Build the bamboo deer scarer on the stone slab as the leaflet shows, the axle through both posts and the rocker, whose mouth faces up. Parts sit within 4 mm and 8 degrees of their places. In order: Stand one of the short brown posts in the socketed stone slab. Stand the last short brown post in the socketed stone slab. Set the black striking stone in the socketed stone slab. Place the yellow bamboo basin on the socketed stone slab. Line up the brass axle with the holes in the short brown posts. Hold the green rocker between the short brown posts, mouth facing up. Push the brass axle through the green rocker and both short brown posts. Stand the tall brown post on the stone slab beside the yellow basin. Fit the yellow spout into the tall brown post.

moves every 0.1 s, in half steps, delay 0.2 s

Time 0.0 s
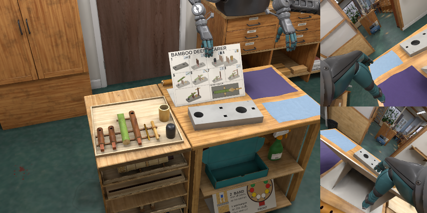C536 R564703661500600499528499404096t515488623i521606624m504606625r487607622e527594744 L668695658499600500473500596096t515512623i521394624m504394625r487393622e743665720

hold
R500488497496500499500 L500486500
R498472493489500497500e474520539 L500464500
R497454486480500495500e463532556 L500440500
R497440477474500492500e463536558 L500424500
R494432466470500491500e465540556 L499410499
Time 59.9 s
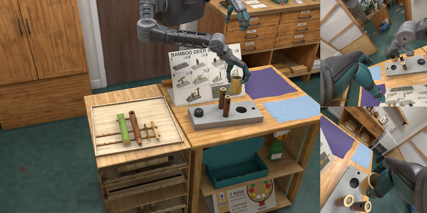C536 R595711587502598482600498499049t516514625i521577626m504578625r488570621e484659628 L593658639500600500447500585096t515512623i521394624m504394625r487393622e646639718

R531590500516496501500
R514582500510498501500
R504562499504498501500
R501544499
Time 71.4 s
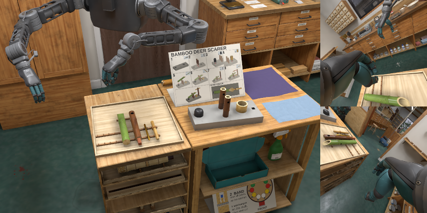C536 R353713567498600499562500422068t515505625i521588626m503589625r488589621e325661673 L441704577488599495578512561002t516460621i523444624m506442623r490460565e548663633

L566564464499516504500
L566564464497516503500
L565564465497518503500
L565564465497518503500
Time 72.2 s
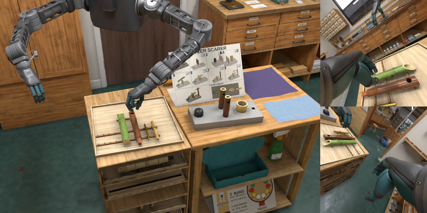C536 R353713567498600499562500422068t515505625i521588626m503589625r488589621e325661673 L469731562482598495590518540014t515468624i524438626m506439626r490460566e553668641

L549562472496520501500e476532482
L535554478496520504500
L515546490
L501536496
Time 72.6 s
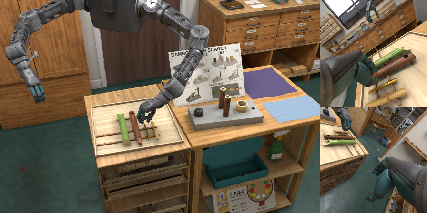C536 R353713567497600499562500422068t515505625i521588626m503589625r488589621e325662673 L480745555479598495594521527014t515468624i524438626m506439626r490460566e549675638

L496520499499500499500
L499508499
hold
L500502500
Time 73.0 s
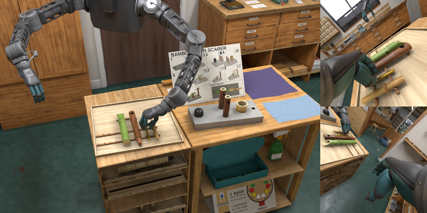C536 R353713567497600499562500422068t515505625i521588626m503589625r488589621e325662673 L482753554477597495595523521015t515468624i524438626m506439626r490460566e545680636

hold
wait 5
L503498500
hold
L500500500
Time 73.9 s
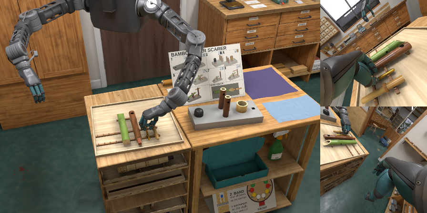C536 R353713567498600499562500422068t515505625i521588626m503589625r488589621e325662673 L482753554478597495595523521015t515468624i524438626m506439626r490460566e545680636

hold
L499502501
L501512501
L503522503
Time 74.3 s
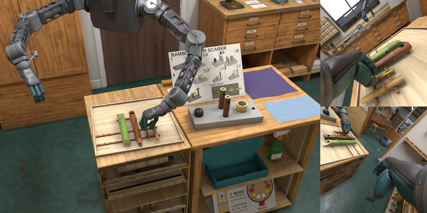C536 R353713567498600499562500422068t515505625i521588626m503589625r488589621e325662673 L482753554478597495595523521015t515468624i524438626m506439626r490460566e545680636

L500526503
L497524500
L497516500
hold
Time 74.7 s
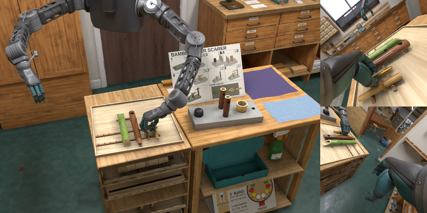C536 R353713567497600499562500422068t515505625i521588626m503589625r488589621e325662673 L482757554478597495595523522015t515468624i524438626m506439626r490460566e544682636

L500500500
hold
Lt500495500i500506500m500505500
hold
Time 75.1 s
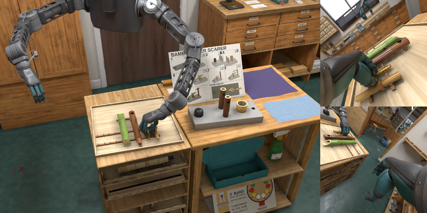C536 R353713567497600499562500422068t515505625i521588626m503589625r488589621e325662673 L482759554478597495595523521014t515468624i524438626m506439626r490460566e543683636

Lt500495500i500506500m500503500
Lt500496500i500501499m500499499
Lt501497499i499504499m500503499r500500499
Lt501492497i498506498m500506498r500500497
Lt501487495i498510497m500509497
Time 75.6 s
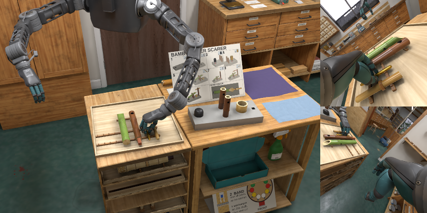C536 R353713567497600499562500422068t515505625i521588626m503589625r488589621e325662673 L482758554478597495595523521007t515463625i524442626m506441626r490460566e543683636

Lr500500497
L501498501t501486496r500500497
L501482501
L503458500t501487495r500500497
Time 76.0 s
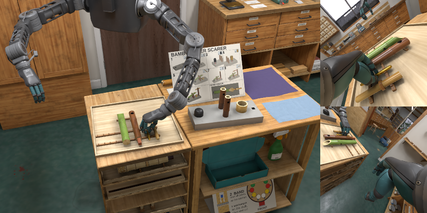C536 R353713567497600499562500422068t515505625i521588626m503589625r488589621e325662673 L482758554478597495595523521004t515462624i524443626m506443625r490460563e543683636

L501434499t501491497
L499416499t501493497i499505498m500504498r500499497e524458504
L497402500t501492497r500499497e524452504
L500414500t500501502i500502501m500502502r500501507
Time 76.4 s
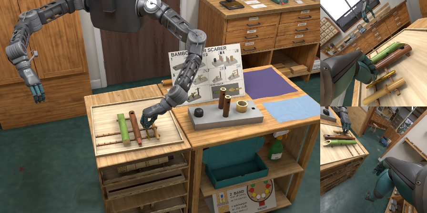C536 R353713567498600499562500422068t515505625i521588626m503589625r488589621e325662673 L482748554478597495595523521000t515456622i523448624m506448624r490459559e546679637

L500456500r500501508
Lt500501501i500501500m500500501
Lt501494498i499504498m500503498
Lt500495499i499503499r500500498
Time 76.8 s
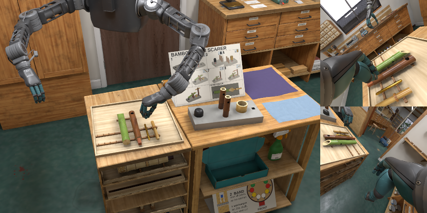C536 R353713567498600499562500422068t515505625i521588626m503589625r488589621e325662673 L482735554478597495595523521000t515458625i524449626m506449626r490460565e550672638

Lt500496499r500500497
L503502500t500498499i500501499m500501499r500500498
L507508501500502497500t500504500i500496500m500495500r500500501
L510528501500502494500t500509500i500491500m500491500r500500503
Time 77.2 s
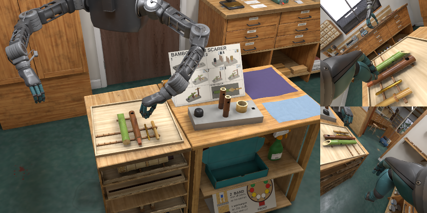C536 R353713567498600499562500422068t515505625i521588626m503589625r488589621e325662673 L482735554478597495595523521000t515458624i523449626m507449625r490460563e550672638

L509550503t500510500i500490500m500491500
L506562503500500497500i500493500
L504562501500500497500
L500550500
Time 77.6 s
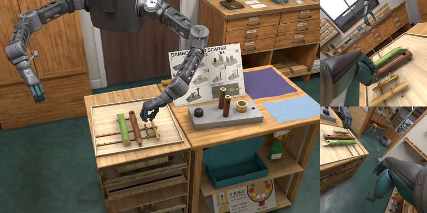C536 R353713567497600499562500422068t515505625i521588626m503589625r488589621e325662673 L484742555480598495596520521011t515466624i524440625m507440625r490460566e549674638

L497536500
L496520499
L499510499
hold
